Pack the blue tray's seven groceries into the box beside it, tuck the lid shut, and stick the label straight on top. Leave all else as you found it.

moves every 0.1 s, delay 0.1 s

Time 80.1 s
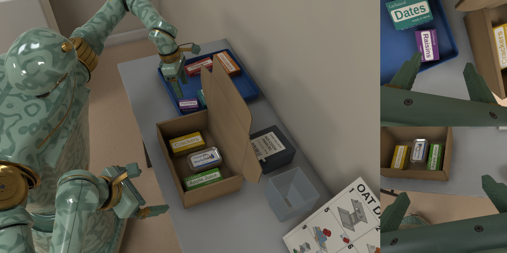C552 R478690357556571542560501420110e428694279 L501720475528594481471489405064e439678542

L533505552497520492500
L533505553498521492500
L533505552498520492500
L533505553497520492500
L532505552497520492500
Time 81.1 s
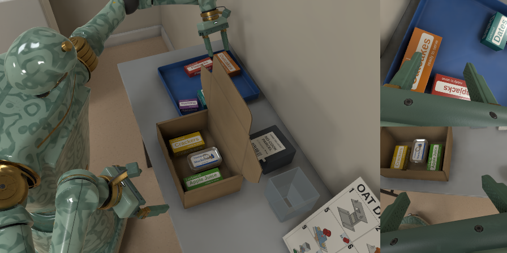C552 R478690357556572542559501420110e429694279 L535725528526582448413497451064e452677536

L510501515500505498500
hold
L500500501
hold
hold
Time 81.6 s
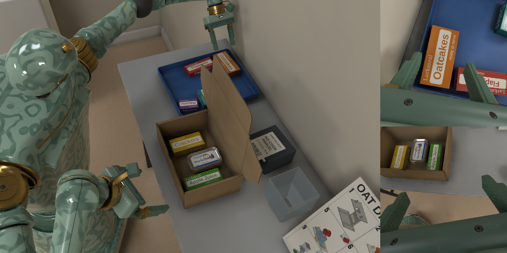C552 R478690357556572542559501420110e429694279 L538726534525581447410500457064e459677533

L500508500
L500519500
L500524500
L501524499
L501519497
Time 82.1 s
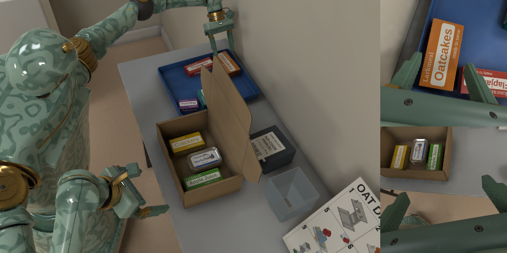C552 R479690357556572542559501420110e429694279 L539735534525581447410500457064e460680532

L502514495
L502510494
L502509495
L502508495
L502508495
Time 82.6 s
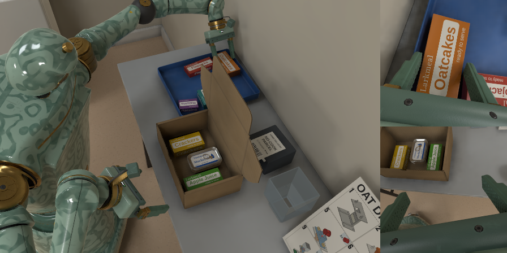C552 R478690357556571542560501420110e429694279 L540741531525581447410500457064e461683531

L502509496
hold
hold
hold
L494493501502494500500
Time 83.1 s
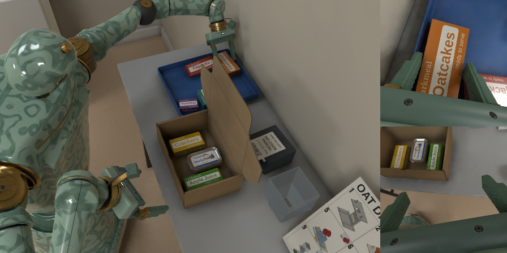C552 R478690357556571542559501420110e429694279 L541741529525580445410499456064e462683530

L488481500503487501500
L483476496502478501500
L479483494502470502500
L478491493501466502500
L478494493501465502497
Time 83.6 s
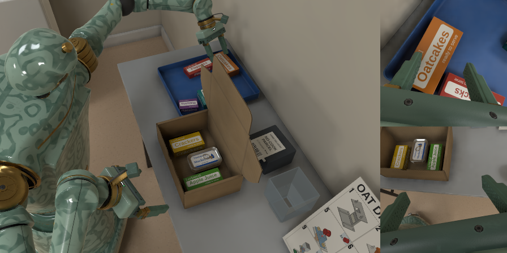C552 R478690357556572542560501420110e429694279 L532734528543583465438498421064e436682543

L477493493501466502500
L477494494501466502500
L477495495500466503500
L476495496500466503500
L475495496501466503500
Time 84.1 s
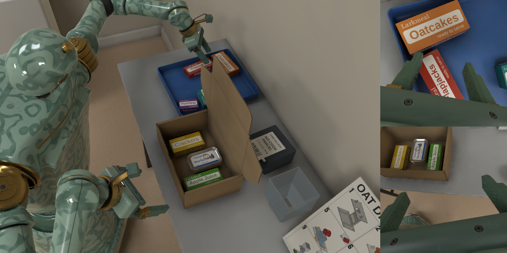C552 R478690357556572542559501420110e429694279 L519730525552585498498499400061e421685546

Re499500500 L475495495501466503500e498502500
L475495495501468503500
L477495496501473502500
L485498498500483502500
hold
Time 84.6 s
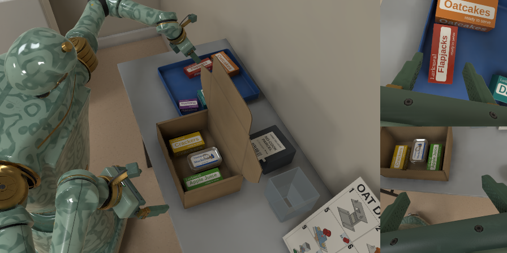C552 R478690357556572542559501420110e429694279 L507728523544587524547500412061e421685546

hold
hold
hold
hold
L499501499
hold
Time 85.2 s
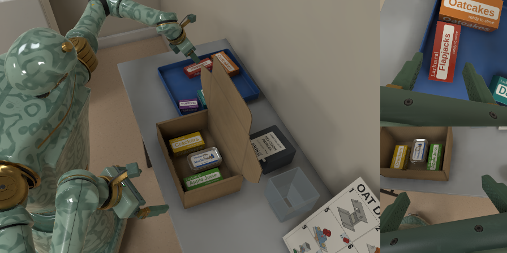C552 R478690357556572542559501420110e429694279 L507728523543587524548501412061e421685546

hold
hold
L500509499500499500500
L500518498500498499503
L501522498500497499500
L502521499500497499500
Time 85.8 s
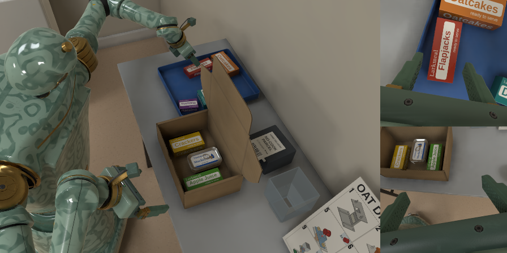C552 R478690357556572542559501420110e429694279 L507734522543587525550500413064e422685546

L503519501
L505515503
L505513503
L504511503
L503506502
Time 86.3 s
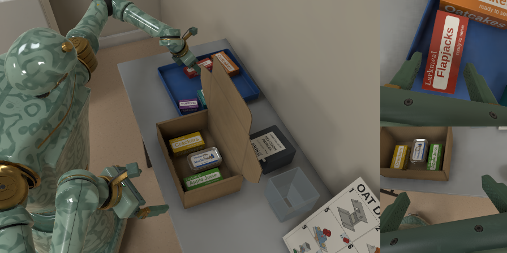C552 R478690357556572542559501420110e429694279 L510743523542587526552500414064e425684545

hold
hold
L499499500500500500496
hold
L499499500500500500496
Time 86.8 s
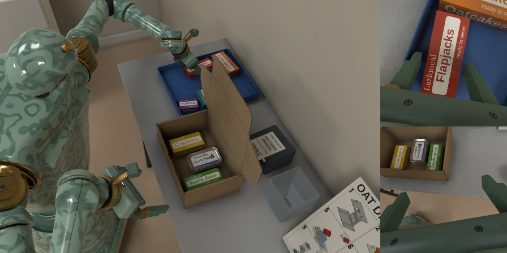C552 R478690357556572542559501420110e429694279 L510744524542587526551500414060e425684545

hold
L500499500500500500496
hold
L500500500500500500496
hold
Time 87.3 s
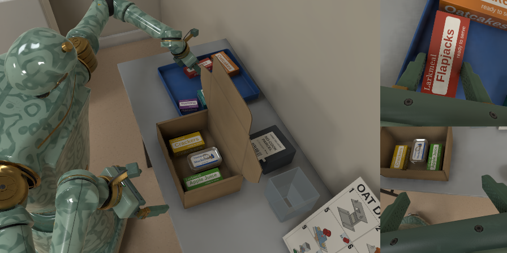C552 R478690357556572542559501420110e429694279 L510744524542587526551500414050e425684545

L499500500500500500496
hold
L499500500500500500496
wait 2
L500485500
L500469500
L498457499
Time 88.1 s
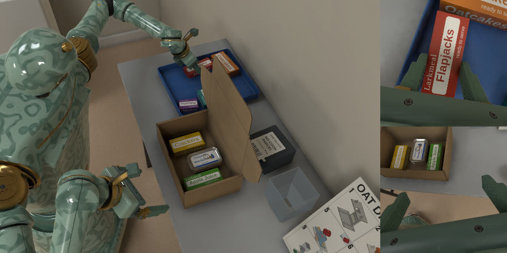C552 R479690357556572542559501420110e429694279 L510740524542587526551500414048e424684545

L496452496
L490451491e500500500
L484453485e502500500
L479455480e503497500
L476456477e507494499
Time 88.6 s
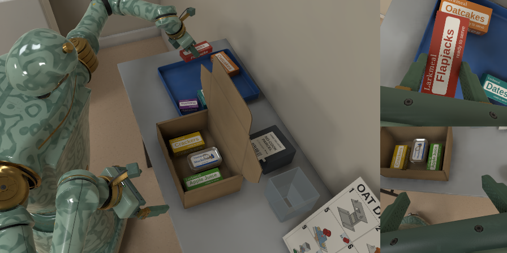C552 R479690357556572542559501420110e429694279 L505715518543587525551500414048e424683546

L475457473501500500500
L477460469
L480466462500502500500
L484472456500503500500
L489480451500504500500e541474484
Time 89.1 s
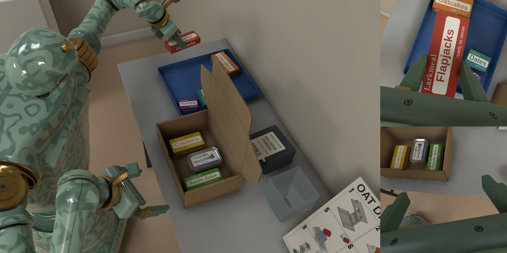C552 R478690357556572542559501420110e429694279 L492694501543587525550500413048e437675543

L494487447500505500500e542468480
L497492445500505500500e541464476
L499497444500506500500e541465469
L501501443500506500500e542469464
L503505443499506500500e540474459
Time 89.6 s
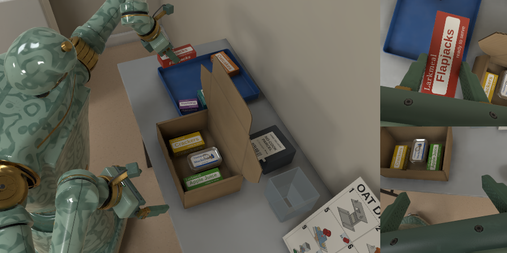C552 R478690357556572542559500420110e428693279 L490689472545587522541501409048e460657527

L504510445499505500500e538481457
L505516446499504499500
L507524450499504499500
L509530454499503500500
L511536459499502500500
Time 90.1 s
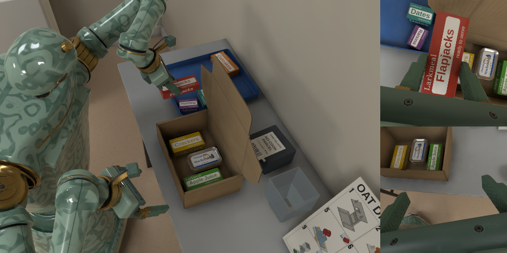C552 R478690357556572542559500420110e429693279 L493698443547587518534501406048e480654503

L511538463e522513462
L509532472
L506524480
L503514489
hold
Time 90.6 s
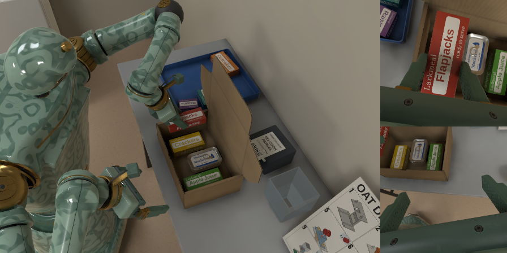C552 R478690357556572542559501420110e428693279 L497715428547587517533501406048e488660489

hold
hold
hold
L501510500
L501521501
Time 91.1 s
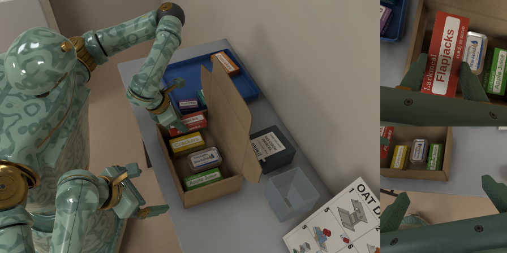C552 R478690357556572542559501420110e428693279 L498716427547587517533500406048e488662488

L501529501e504512498
L500532500e504510497
L499531500e503508494
L498526500e503508495
L498519500e502504496
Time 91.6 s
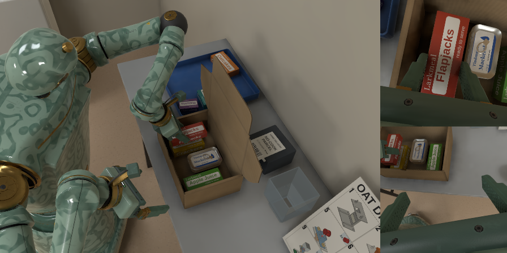C552 R479690357556572542559501420110e428694279 L498732428547587517533501406048e490667486

L500512500e501501497
L500505500e500499498
L499501500
hold
hold
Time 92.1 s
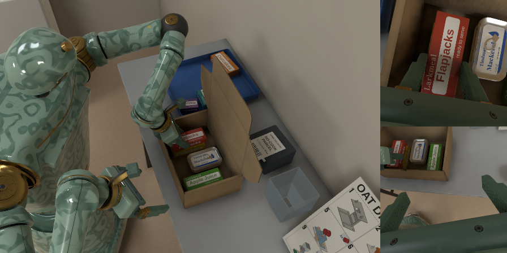C552 R478690357556572542559501420110e428693279 L498737428547587517533500406048e490667485

L499500500500500500510
L499500500500500500507
hold
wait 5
L500499501
hold
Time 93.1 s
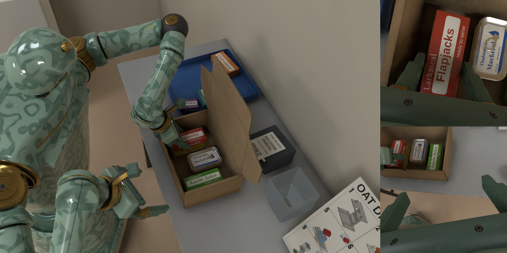C552 R478690357556572542559501420110e428693279 L498737428547587517533500406055e490668485

hold
hold
L499483500
L500466501
L501458509500501500500
L503459521500503500504
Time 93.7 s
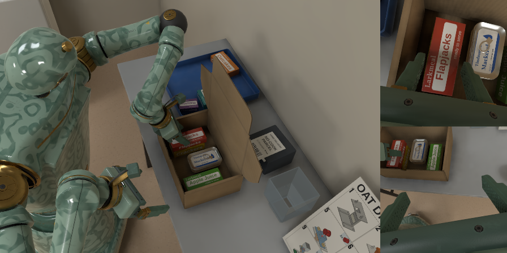C552 R478690357556571542559501420110e428693279 L498727428547587517533500406055e487660489

L506472538500506500500
L509488553500508500503
L510497560500509499500
L510499560500510499500
L512500560500512499500
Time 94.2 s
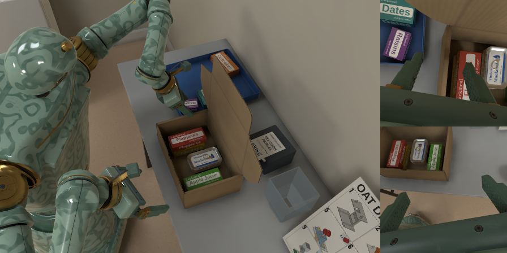C552 R479690357556571542560501420110e428694279 L503717453550586509519499402062e467663524

L514502559500513499504
L516503558500516499500
L519504557500519498500
L521505555500522498500
L522505554500525498500
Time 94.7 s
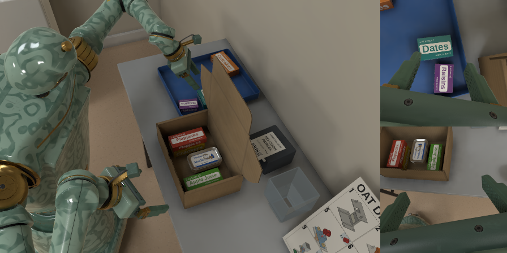C552 R478690357556571542560501420110e428694279 L512719485552585492488498401066e434681544

L524506553500528498500e477514503
L525507553499531497500e493507501
L526507553499532497500e509498499
L525508552500531498500
L522507547500529498500
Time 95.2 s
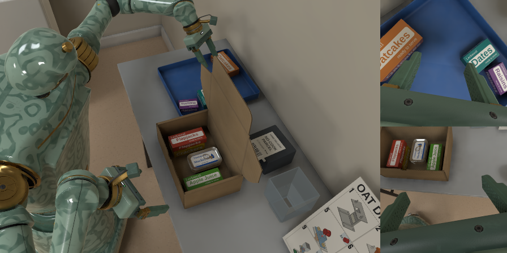C552 R478690357556572542559501420110e429694279 L526723515543583464438498422066e433682544

L519506543500526498500
L517505537500521498500e544485483
L514503530500517498500e546488479
L509501519500512499500e538495481
L504501507e519498489
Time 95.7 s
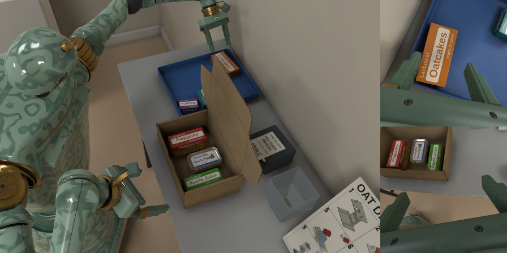C552 R479690357556571542559500420110e428693279 L536726536528581448412500453066e455676535

hold
hold
hold
hold
hold
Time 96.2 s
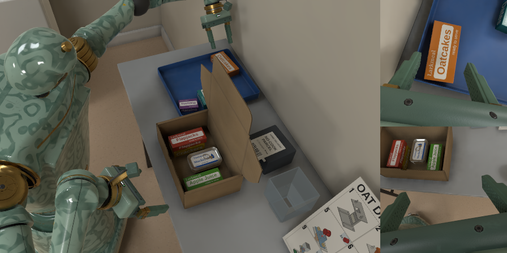C552 R478690357556572542559501420110e428694279 L536726536527581448411500455066e456676534

L500500499
hold
hold
hold
L500509495500499500503
